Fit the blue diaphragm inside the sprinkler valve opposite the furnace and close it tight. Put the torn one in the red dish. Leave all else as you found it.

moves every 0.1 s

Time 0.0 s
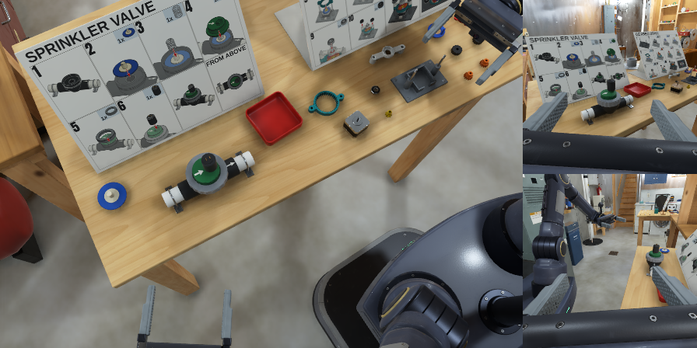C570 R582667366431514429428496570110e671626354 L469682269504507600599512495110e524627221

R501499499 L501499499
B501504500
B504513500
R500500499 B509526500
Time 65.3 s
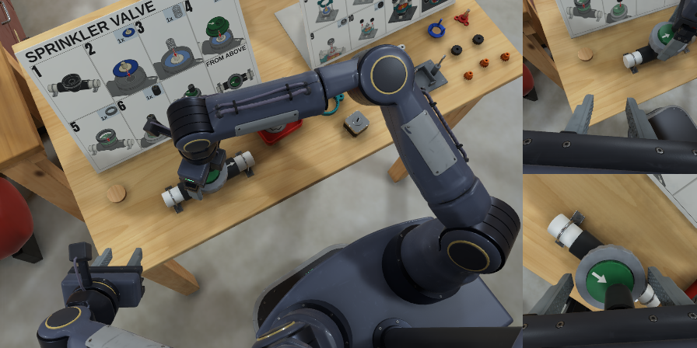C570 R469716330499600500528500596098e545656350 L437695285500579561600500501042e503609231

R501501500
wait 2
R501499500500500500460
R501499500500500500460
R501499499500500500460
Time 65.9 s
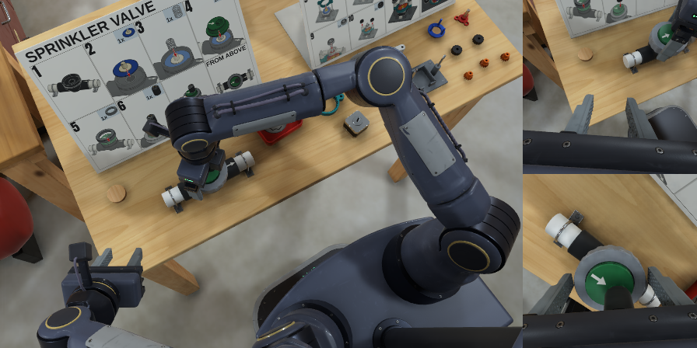C570 R469716330500600500528500596098e545656350 L437695285500579561600500501042e503609231

hold
hold
R502500499500500500460
R502500499500500500490
R502500499500500500490
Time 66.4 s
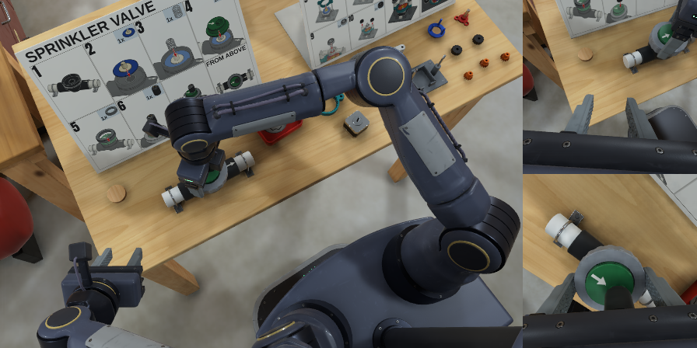C570 R469716330500600500528500596086e545656350 L437695285500579561600500501042e503609231

R501500499500509500490
R501500499500529500500
R501500499500548500500
R501500499500556500500e501492495
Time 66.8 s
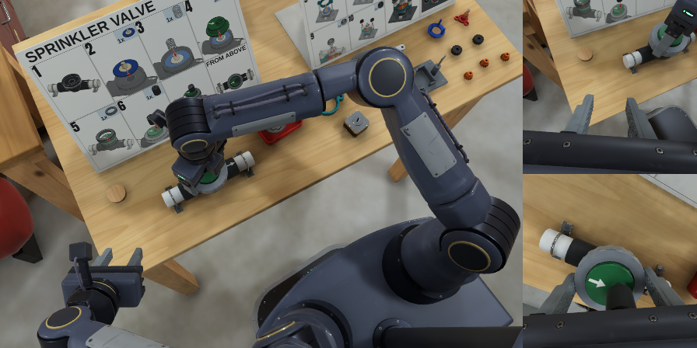C570 R469716330500600500560500580086e545654349 L437695285500579561600500501042e503609231

R501500499500557500500
R501500499500556500500
R501500499500558500500
R501500499500556500500e500492494
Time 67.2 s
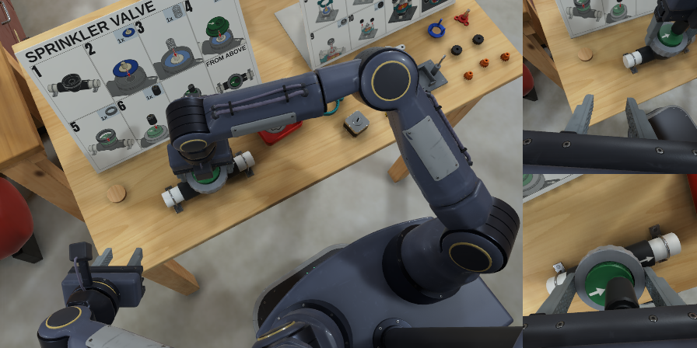C570 R469716330500600500599500510086e545650346 L437695285500579561600500501042e503609231

R501500499500556500500
R501500499500557500500
R500500499500557500500
R500500499500557500500e499493492
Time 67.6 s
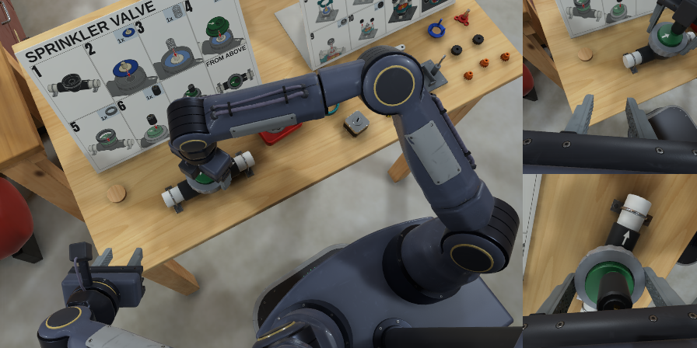C570 R469716330500600500576500435086e546646343 L437695285500579561600500501042e503609231

R500500499500557500500
R500500499500557500500
R500500499500556500500
R500500499500557500500
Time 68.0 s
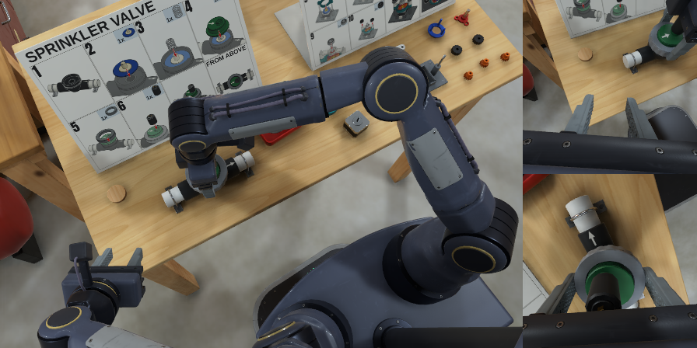C570 R469717330500600500505500400086e546642339 L437695285500579561600500501042e503609231

R500500500500556500500e498494490
R500500500500556500500
R500500500500556500500
R500500500501557500500
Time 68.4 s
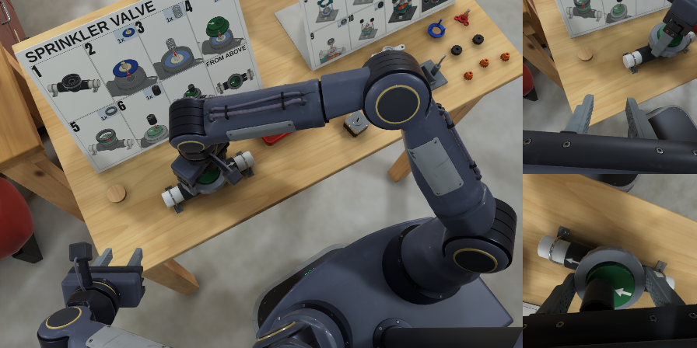C570 R469717330500600500432500427086e545639334 L437695285500579561600500501042e503609231

R500500500500557500500
R500501500500556500500e497495489
R500501500500558500500
R500501500500557500500
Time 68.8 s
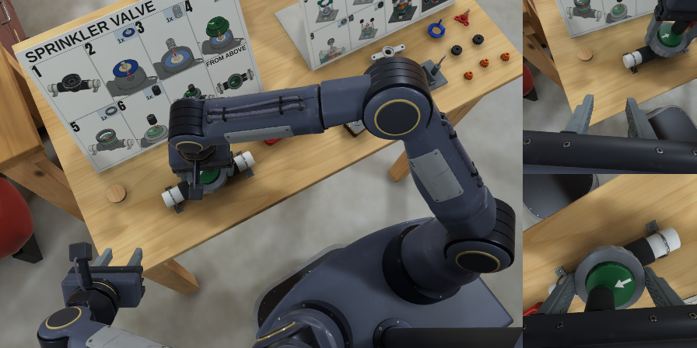C570 R469717330500600500400500499086e545636329 L437695285500579561600500501042e503609231

R501501500500557500500
R501501500500556500500
R501501500500558499500e496497488
R501501500500557499500
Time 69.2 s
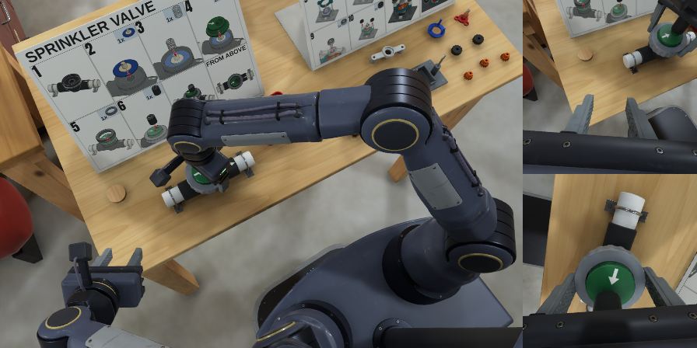C570 R469717330500600500431500572086e544633323 L437695285500579561600500501042e503609231

R501501500500548500500
R501500500500528500500
hold
hold
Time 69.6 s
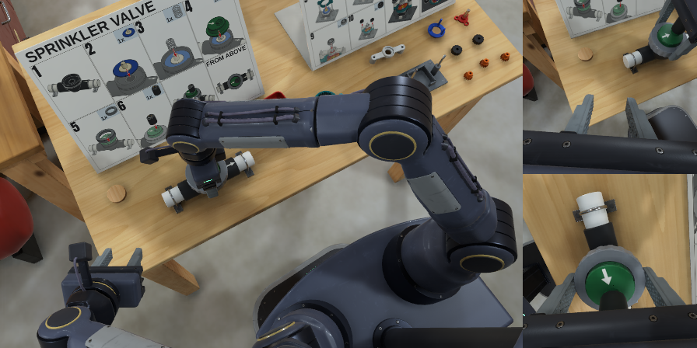C570 R469717330500600500469500595086e543632320 L437695285500579561600500501042e503609231

R501500500500499500514
R501500500500498500511
hold
R501500500500494500500
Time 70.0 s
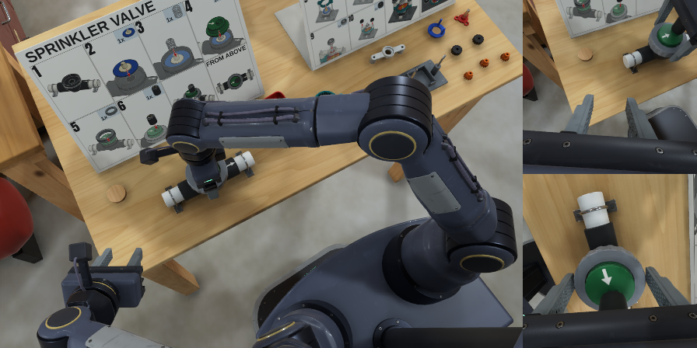C570 R469717330500600500467500595099e543632320 L437695285500579561600500501042e503609231

R502499500500476500500
R502499500500456500500
R502499500500446500500
R501499500500444500500
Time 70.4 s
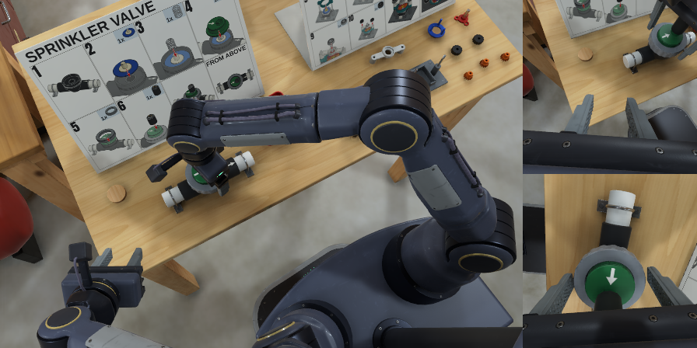C570 R469717330500600500425500567097e543633323 L437695285500579561600500501042e503609231

R501499499500442500500e502507517
R501499500500442500500
R501499500500444500500
R501499500500444500500
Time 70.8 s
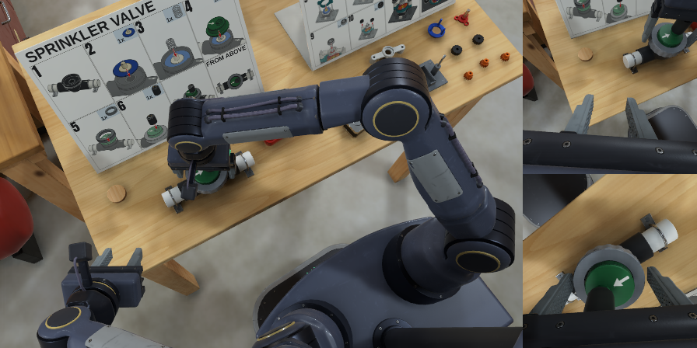C570 R469717330500600500400500491097e544636330 L437695285500579561600500501042e503609231

R502499499500444500500
R502500500500444500500
R501500499500444500500e501510514
R501500500500443500500
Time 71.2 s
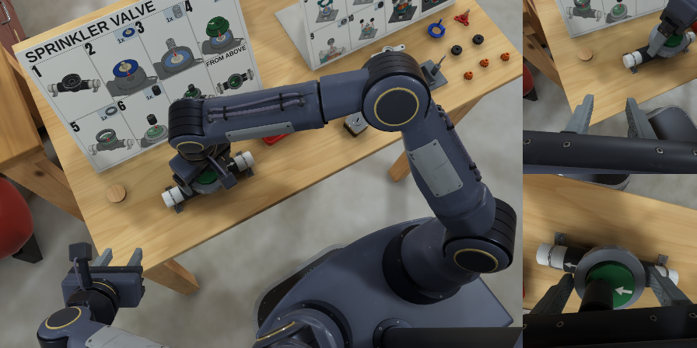C570 R469717330500600500438500422097e545639335 L437695285500579561600500501042e503609231

R501499500500444500500
R501499500500444500500
R502499499500443500500
R502500499500445500500e500511512
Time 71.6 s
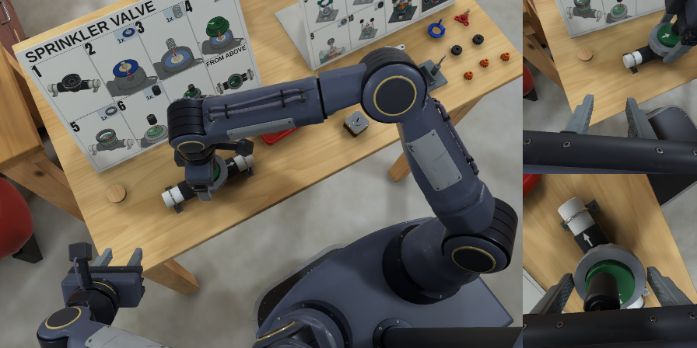C570 R469717330500600500513500401097e545643339 L437695285500579561600500501042e503609231

R501499500500444500500
R501499500500443500500
R501499500500442500500
R502500499500444500500
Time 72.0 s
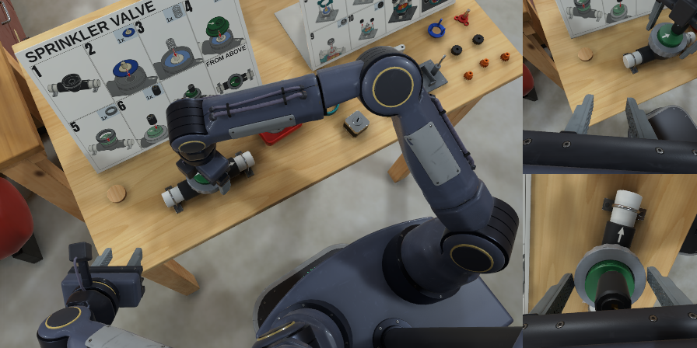C570 R469717330500600500580500440097e545647343 L437695285500579561600500501042e503609231

R501499500500443501500e500512510
R501499500500444500500
R501500500500444500500
R501499499500443500500
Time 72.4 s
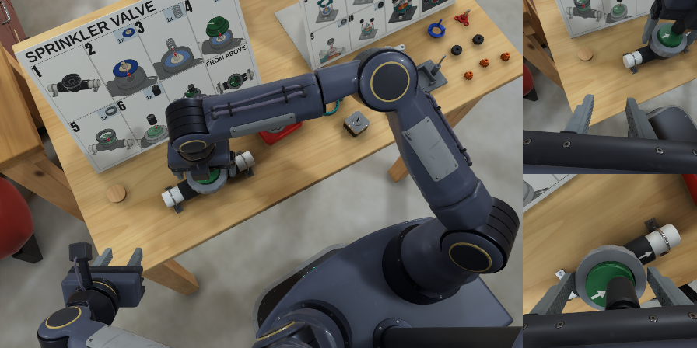C570 R469717330500600500599500516097e545651347 L437695285500579561600500501042e503609231

R502500499500442500500
R502500500500443500500e499512508
R501499500500444500500
R501499500500447501500
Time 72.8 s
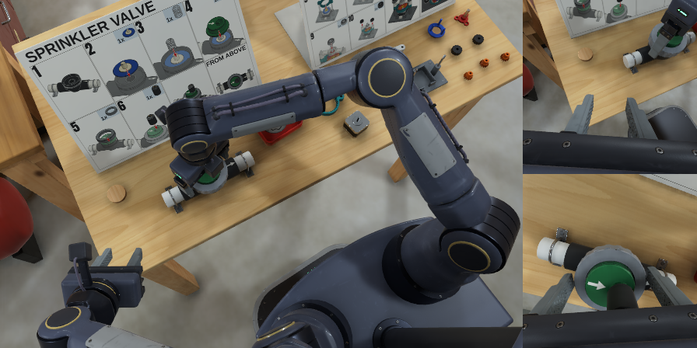C570 R469717330500600500555500583097e545655349 L437695285500579561600500501042e503609231

R501499500500466501500
hold
R501499499500498500500
hold
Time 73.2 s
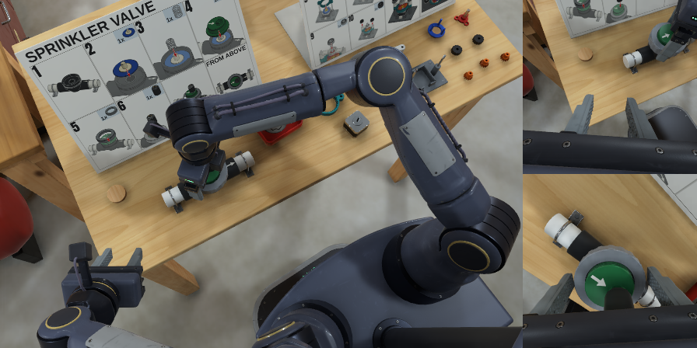C570 R469717330500600500528500596097e545656350 L437695285500579561600500501042e503609231

R501499500500500500460
R501499500500500500460
R502500500500500500460
R502500499500500500460
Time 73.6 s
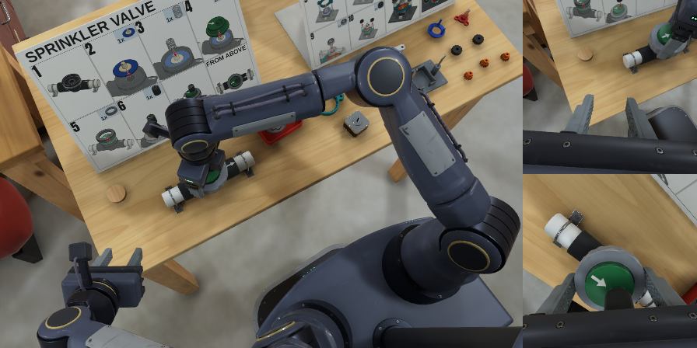C570 R469717330500600500528500596086e545656350 L437695285500579561600500501042e503609231

R502500499500501500490
R502500499500500500490
R502500499500504500490
R502500499500522500500e500499500
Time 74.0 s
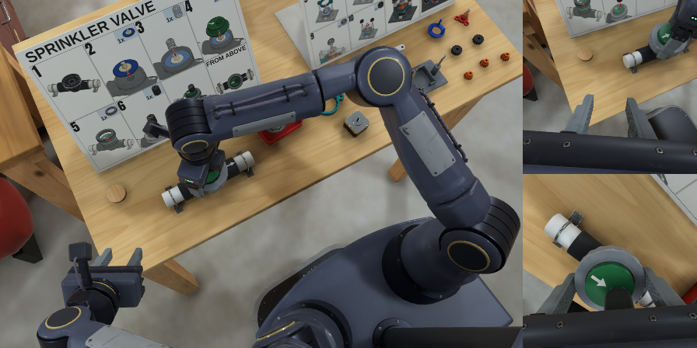C570 R469717330500600500530500595085e545656350 L437695285500579561600500501042e503609231

R502500499500543500500
R502500499500555500500
R502500499500558500500
R501500499500557500500e500493494
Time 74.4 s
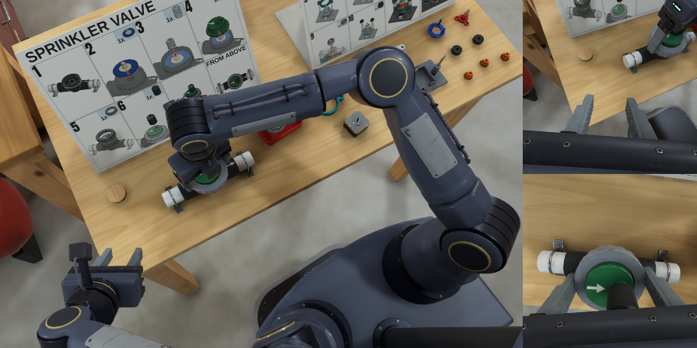C570 R469717330500600500583500555085e545653348 L437695285500579561600500501042e503609231

R501500499500558500500
R501500499500558500500
R501500499500556500500
R501500499500557500500e499492493
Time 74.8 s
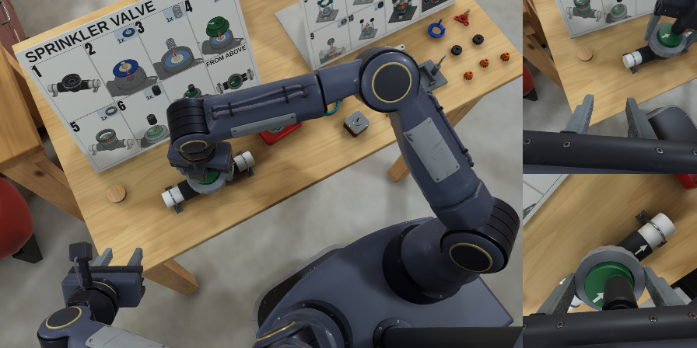C570 R469717330500600500597500477085e546649345 L437695285500579561600500501042e503609231

R501500499500557500500
R500500499500558500500
R500500499500556500500
R500500499500557500500
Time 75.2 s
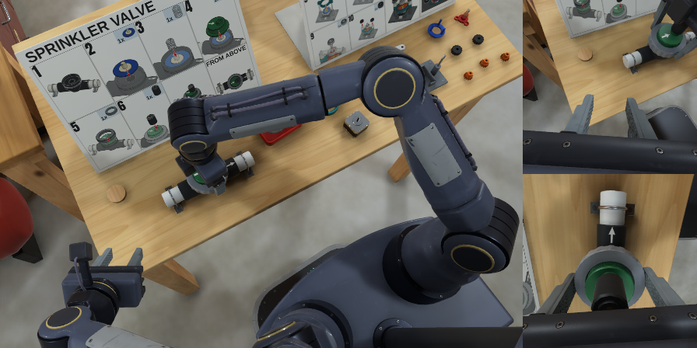C570 R470717330500600500550500413085e546645342 L437695285500579561600500501042e503609231

R500500499500556500500e498494491
R500500499500558500500
R500500499500557500500
R500500500500556500500
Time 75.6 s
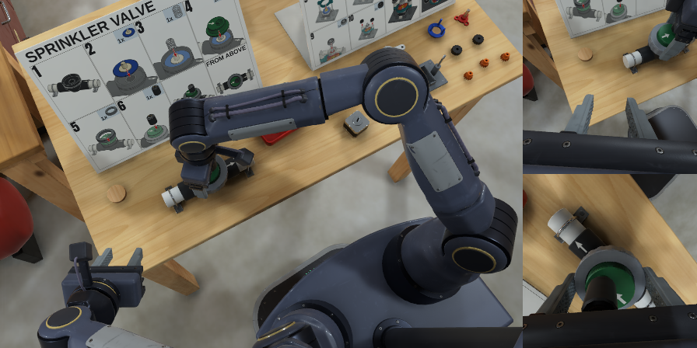C570 R470717330500600500473500404085e545641337 L437695285500579561600500501042e503609231

R500501500500557500500
R500501500500556500500e497494490
R500501500500557500500
R500501500500557500500
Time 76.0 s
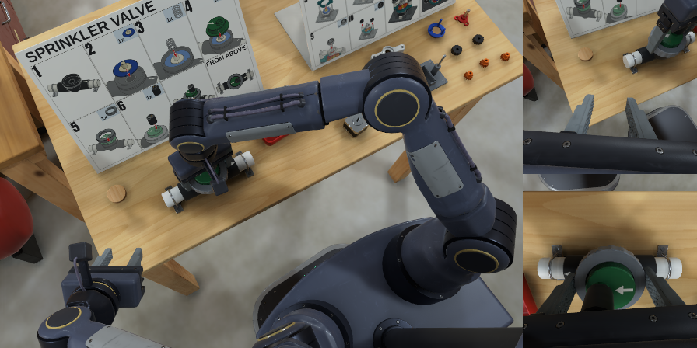C570 R469717330500600500411500454085e545638333 L437695285500579561600500501042e503609231

R500501501500556500500
R500501501500557500500
R500501501500557500500e497496488
R501501501500557499500
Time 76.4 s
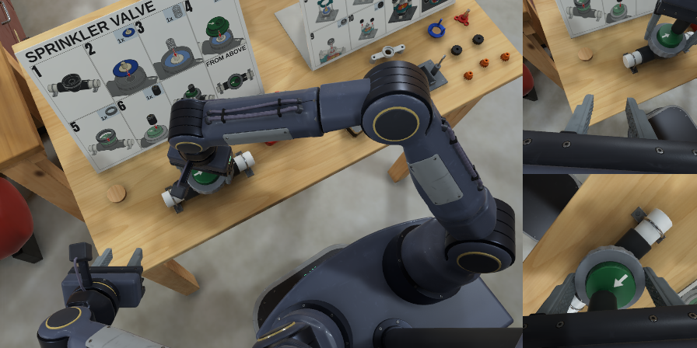C570 R469717330499600499405500532085e544635327 L437695285500579561600500501042e503609231

R501501501500557499500
R501501501500557499500
R501501501500554499500
R501501500500534499500
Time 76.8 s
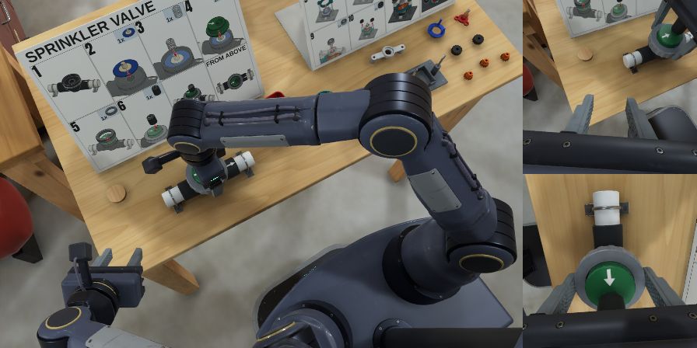C570 R469718330499600500457500590085e543633320 L437695285500579561600500501042e503609231

R502501500500513499500
hold
R502500500500500499500
hold
R502500500500500499514
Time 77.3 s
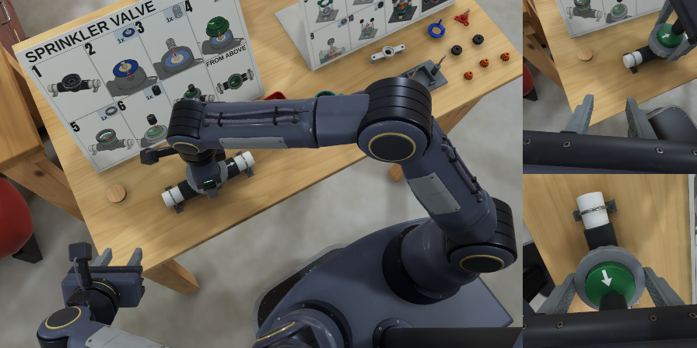C570 R469718330499600500468500595085e543632319 L437695285500579561600500501042e503609231

R502500500500499499511
R502500500500498499500
R501499500500498500500
R501499500500495500500
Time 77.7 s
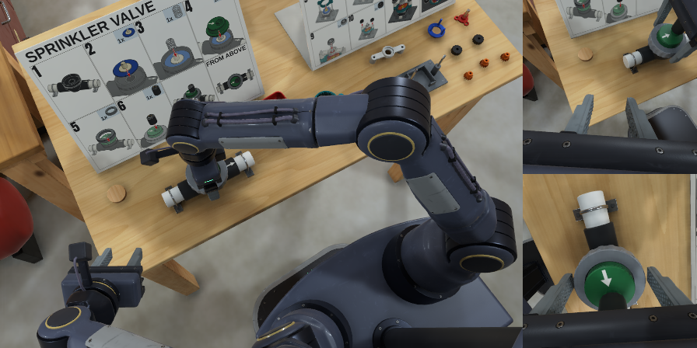C570 R469718330500600500466500594096e542633319 L437695285500579561600500501042e503609231

R501499500500478500500e501503510
R501499499500459500500
R501499500500450500500
R502500499500448500500
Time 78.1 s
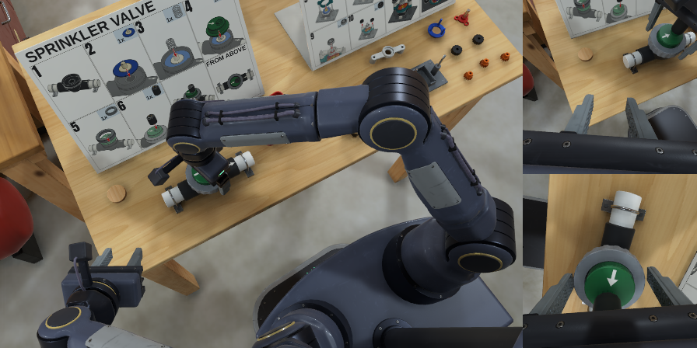C570 R469718330500600500427500568096e543634324 L437695285500579561600500501042e503609231

R502500500500448500500
R502499500500449500500
R501499500500448500500
R501499499499447500500e501509516
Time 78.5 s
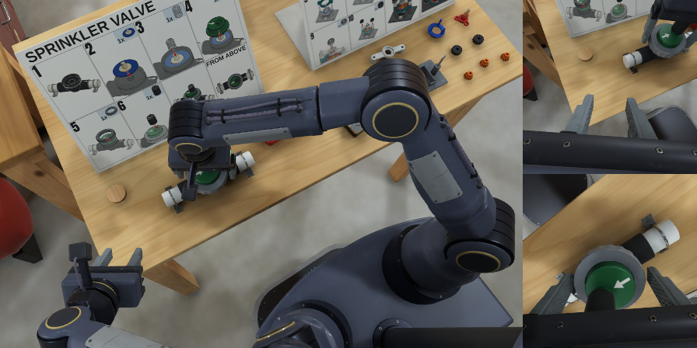C570 R469718330500600500400500491096e544636329 L437695285500579561600500501042e503609231

R501499500499447500500
R501499500500448500500
R501499499500448500500
R502500499500451500500
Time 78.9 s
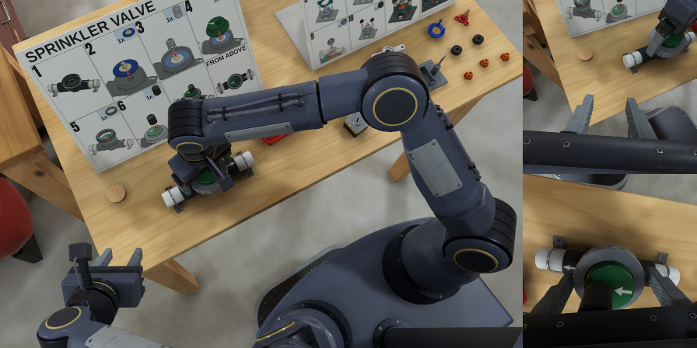C570 R469718330500600500433500426096e545639334 L437695285500579561600500501042e503609231

R502500500500468500500
hold
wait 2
R501499500500500500460
R501499500500500500460
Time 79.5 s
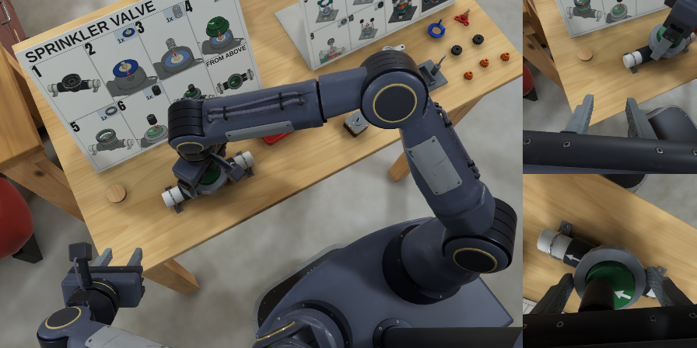C570 R469718330501600500448500414096e545640336 L437695285500579561600500501042e503609231

R501499499500500500460
hold
R501499500500500501460
R501499499500500501490
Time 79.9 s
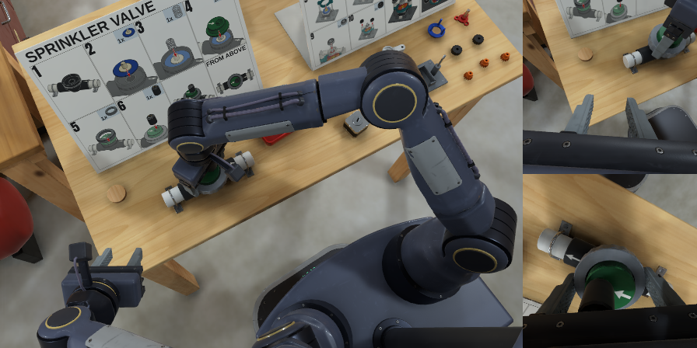C570 R469718330501600500448500414085e545640335 L437695285500579561600500501042e503609231

R501499499500512501490
R501499499500532500490e500498496
R501500499500547500500
R501500499500553500500
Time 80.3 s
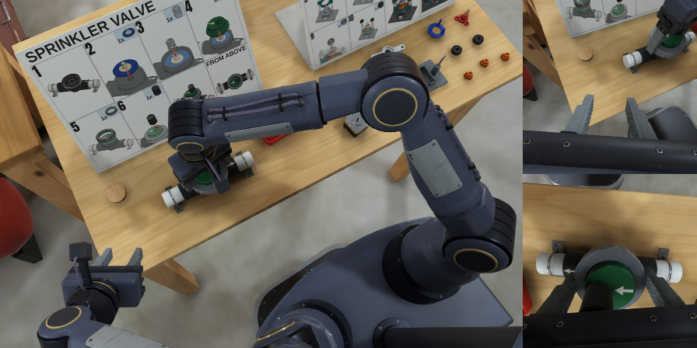C570 R469718330501600500415500447085e545639334 L437695285500579561600500501042e503609231

R501500499500555500500
R501500499500555500500
R501500499500544500500
R501500499500528500500
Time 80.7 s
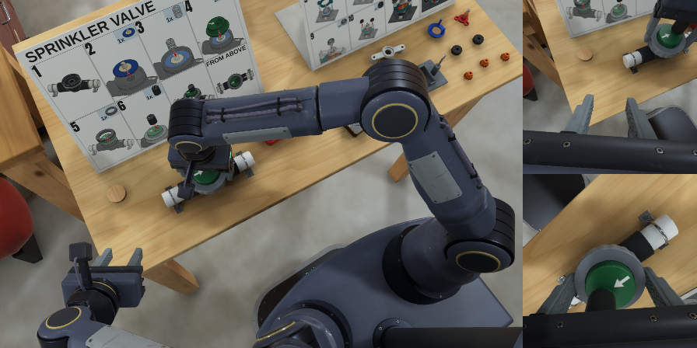C570 R469718330500600499401500513085e544636329 L437695285500579561600500501042e503609231

R501500499500515500500
R501500499500511500500
R501500499500510500500
R500500499500510500500
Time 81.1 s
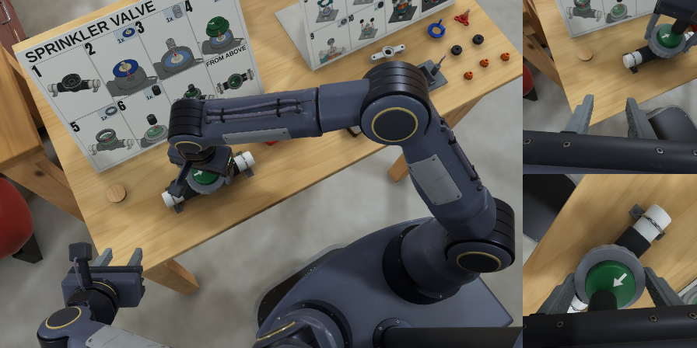C570 R469718330500600499404500529085e544635327 L437695285500579561600500501042e503609231

R500500499500511500500
R500500499500511500500
R500500499500511500500e500500500
R500500499500511500500
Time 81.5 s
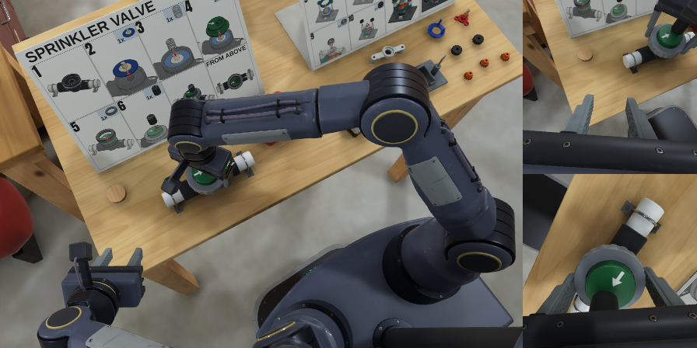C570 R469718330500600499410500543085e544635326 L437695285500579561600500501042e503609231

R500500499500509500500
R500500499500507500500
R500500499500506500500
R500500499500505500500
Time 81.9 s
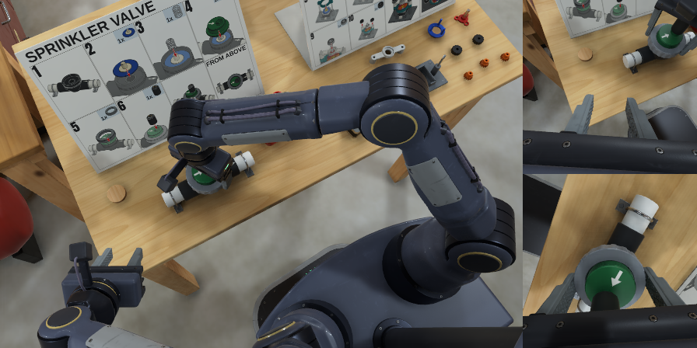C570 R469718330500600500413500550085e544635326 L437695285500579561600500501042e503609231

R500500499500505500500
R500500499500505500500
R501499500500500500500
hold
hold
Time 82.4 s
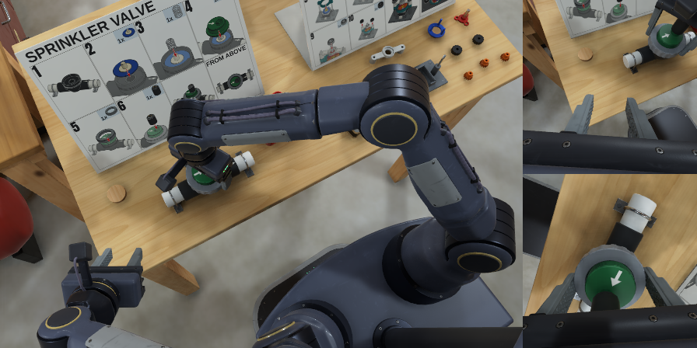C570 R469718330500600500415500552085e544634325 L437695285500579561600500501042e503609231

hold
hold
R501499499500499500519
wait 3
R501500500500499500500
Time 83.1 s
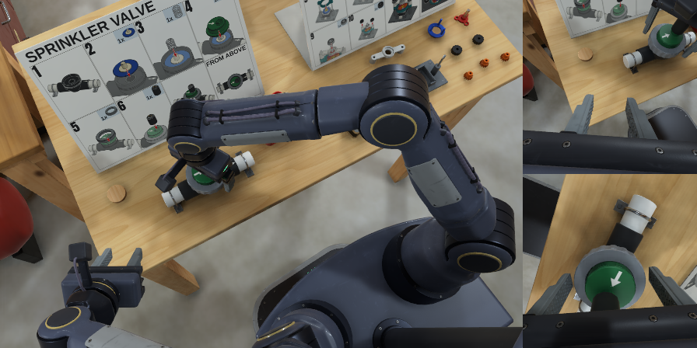C570 R469718330500600500414500552104e543634325 L437695285500579561600500501042e503609231

hold
R502499500
R502491500500502500500
R502481500500506500500
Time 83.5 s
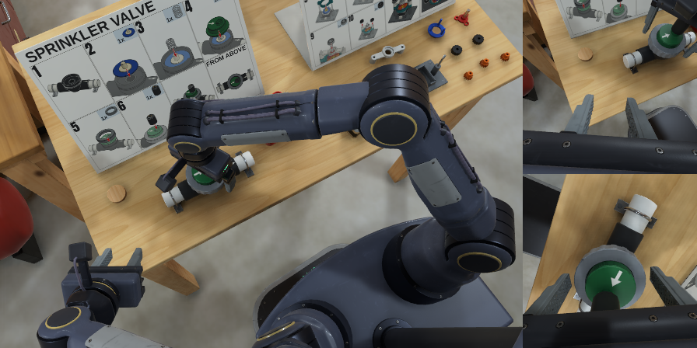C570 R469717330501600500415501552104e544634325 L437695285500579561600500501042e503609231

R501468500500511501500
R501457499500514500500
R503452500499516501500
R507454500498516503500
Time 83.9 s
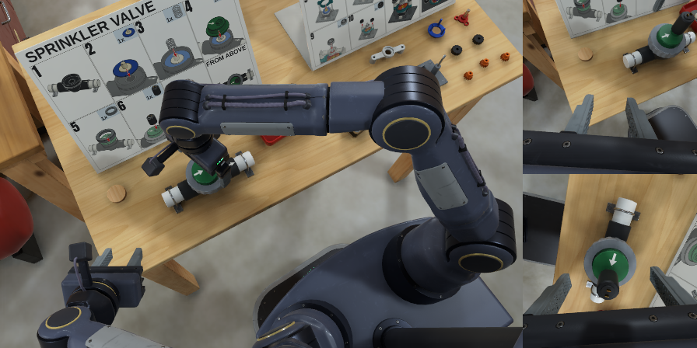C570 R469701330500600499426500567104e547630322 L437695285500579561600500501042e503609231

R515463501496514506500
R522475502493511510500
R528487503491508512500
R530492503490507513500
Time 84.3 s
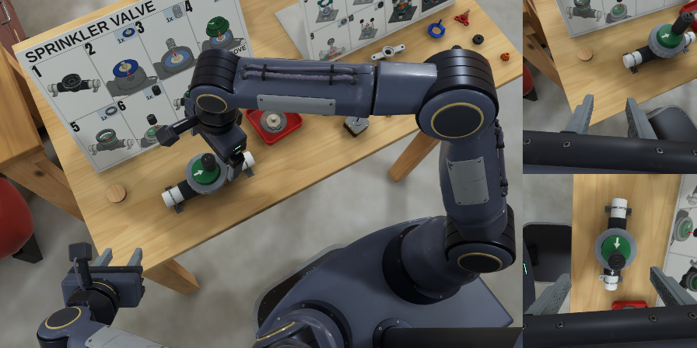C570 R477690331486599491438498579104e562622324 L437695285500579561600500501042e503609231

R529494502490506514500
R529494503490506514500
R530493503491506514500
R530493503491505513500
